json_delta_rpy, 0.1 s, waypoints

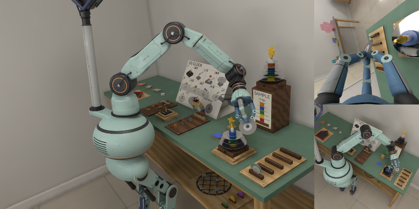R 111 -623 174, -61 -53 -59, 67 5 -74, 0, tips 0 -8 146, 6 4 146, -6 4 146. Base. Camera -850 -1127 742, 62 68 -39, 68 -71 -15

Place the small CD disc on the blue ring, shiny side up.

{"arm": {"position": {"x": 14.3, "y": 24.1, "z": 14.9}, "rotation": {"roll": 0.2, "pitch": 12.3, "yaw": 5.1}, "thumb": {"thumb_x": 0.0, "thumb_y": 13.5, "thumb_z": -7.3}, "index": {"index_x": -13.1, "index_y": -10.7, "index_z": -9.9}, "middle": {"middle_x": 14.3, "middle_y": -9.2, "middle_z": -9.9}}, "base": {"forward": -0.3, "left": -0.1, "turn_left": 0.0}}
